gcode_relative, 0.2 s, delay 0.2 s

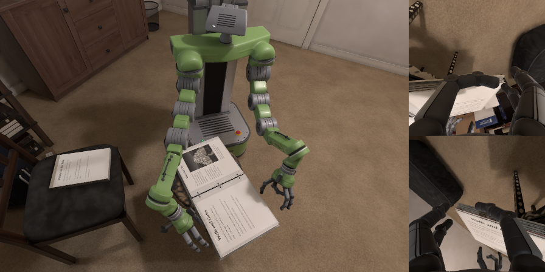R 763 -344 486, 43 45 -78, -88 3 -47, 46, tips 18 -58 147, 18 5 145, -18 58 147, -18 -58 147. L 705 29 476, 34 -32 -88, 91 34 23, 32, tips 18 69 147, 18 21 107, -18 -54 150, -18 58 147. Camera 984 -425 1406, -59 21 -78, 29 95 4

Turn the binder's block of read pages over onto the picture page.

T1 G91 G1 X-1.5 Y3.6 Z-2.9 A0.0 B0.0 C0.0 S46.1
T2 G91 G1 X1.1 Y-3.2 Z-3.4 A0.0 B0.0 C0.0 S32.4
